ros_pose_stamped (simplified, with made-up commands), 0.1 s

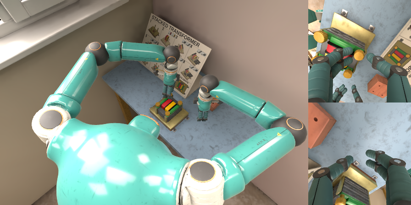R 402 -178 75, -1 0 -100, -94 -34 1, 25, tips 0 -22 145, 12 21 147, -12 20 146. L 447 -6 113, -11 -3 -99, 99 -4 -11, 28, tips 0 23 145, 12 -22 146, -12 -22 147. Base. Camera -96 -183 916, 48 24 -84, 37 -93 -6
right_pose: {position: {x: 0.4019, y: -0.1776, z: 0.0755}, orientation: {x: 0.819, y: -0.573, z: -0.003, w: 0.003}}
right_gripper: {position: 0.0251}
right_thumb: {thumb_x: 0.0000, thumb_y: -0.0217, thumb_z: 0.1454}
right_index: {index_x: 0.0115, index_y: 0.0205, index_z: 0.1468}
right_middle: {middle_x: -0.0115, middle_y: 0.0205, middle_z: 0.1463}
left_pose: {position: {x: 0.4475, y: -0.0061, z: 0.1127}, orientation: {x: -0.718, y: -0.693, z: 0.049, w: 0.028}}
left_gripper: {position: 0.0276}
left_thumb: {thumb_x: 0.0000, thumb_y: 0.0229, thumb_z: 0.1450}
left_index: {index_x: 0.0115, index_y: -0.0219, index_z: 0.1464}
left_middle: {middle_x: -0.0115, middle_y: -0.0218, middle_z: 0.1465}
base: {forward: 0.0000, left: 0.0000, turn_left: 0.000}

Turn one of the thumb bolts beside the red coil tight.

right_pose: {position: {x: 0.4016, y: -0.1775, z: 0.0756}, orientation: {x: 0.819, y: -0.573, z: -0.003, w: 0.003}}
right_thumb: {thumb_x: 0.0000, thumb_y: -0.0216, thumb_z: 0.1453}
right_index: {index_x: 0.0115, index_y: 0.0202, index_z: 0.1467}
right_middle: {middle_x: -0.0115, middle_y: 0.0211, middle_z: 0.1464}
left_pose: {position: {x: 0.4476, y: -0.0051, z: 0.1133}, orientation: {x: -0.519, y: -0.853, z: 0.042, w: 0.037}}
left_gripper: {position: 0.0272}
left_thumb: {thumb_x: 0.0000, thumb_y: 0.0221, thumb_z: 0.1450}
left_index: {index_x: 0.0115, index_y: -0.0222, index_z: 0.1464}
